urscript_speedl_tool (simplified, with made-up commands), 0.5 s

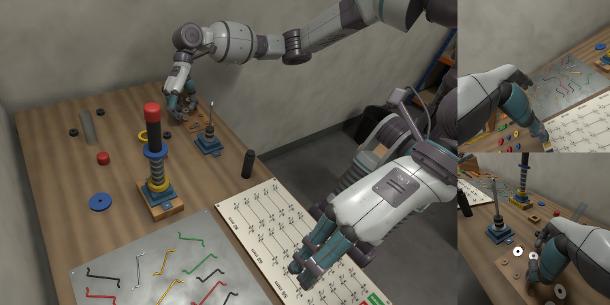R -79 618 810, 27 94 -21, -55 -3 -84, 19, tips 24 30 133, 25 85 135, 8 54 93. L 203 389 221, 0 100 0, 84 0 55, 119, tips 21 13 152, 30 -130 154, 6 -130 154. Base. Camera 644, 8 69 72, 99 -11 0

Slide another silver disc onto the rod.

right: speedl(in_tool([-0.005, 0.004, 0.030, 0.00, 0.00, 0.00]), a=5)
right: rq_move(216)
right: set_thumb([0.000, 0.002, 0.000])
right: set_index([0.000, 0.000, 0.000])
right: set_middle([0.000, 0.000, 0.000])
left: speedl(in_tool([0.000, 0.000, 0.000, 0.00, 0.00, 0.00]), a=5)
left: rq_move(0)
left: set_thumb([0.000, 0.000, 0.000])
left: set_index([0.000, 0.000, 0.000])
left: set_middle([0.000, 0.000, 0.000])
set_base([0.000, 0.000, 0.000])
